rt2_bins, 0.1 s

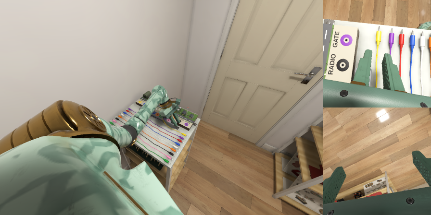R 294 -398 421, 0 0 -100, 0 100 0, 110. L 464 364 77, 16 -57 -81, -98 -17 -8, 18. Base. Head 50 42. Camera 95 64 621, 48 57 -67, 77 -64 0

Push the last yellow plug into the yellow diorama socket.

0 128 128 128 128 128 128 0 129 125 123 122 131 133 212 128 128 128 128 128
